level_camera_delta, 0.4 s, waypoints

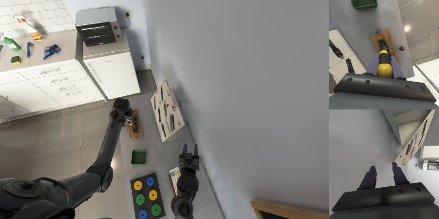R 143 714 170, 25 45 85, -95 29 12, 46. L -242 819 377, -2 100 -1, -96 -2 29, 30. Base. Camera 1013, 0 87 50, 100 0 0

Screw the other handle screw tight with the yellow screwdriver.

R500500501499500501500 L500500500500393500470 B500500500
